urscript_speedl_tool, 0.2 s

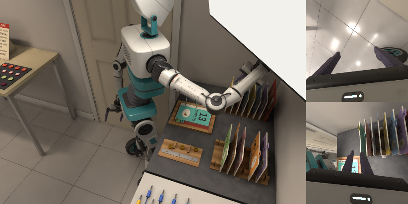R 469 781 1032, -17 81 56, 75 48 -46, 23. L -375 1468 1411, -32 94 -11, 88 34 34, 128. Base. Camera 1860, -1 67 75, 100 2 0

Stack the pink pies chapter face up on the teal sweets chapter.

speedl(in_tool([0.090, 0.045, 0.076, -0.47, -0.44, -0.32]), a=5) # right
rq_move(210) # right
speedl(in_tool([0.000, 0.000, 0.000, 0.00, 0.00, 0.00]), a=5) # left
rq_move(0) # left
set_base([0.000, 0.000, 0.00])
